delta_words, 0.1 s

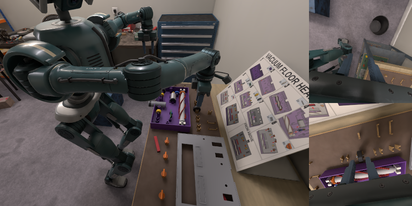R 189 426 484, 0 100 0, -15 0 -99, 27. L -50 342 890, 0 100 1, 99 0 -14, 40. Base. Camera 507, -3 66 75, 100 4 0

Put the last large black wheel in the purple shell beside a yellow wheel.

R down 4 L right 0 B500500500
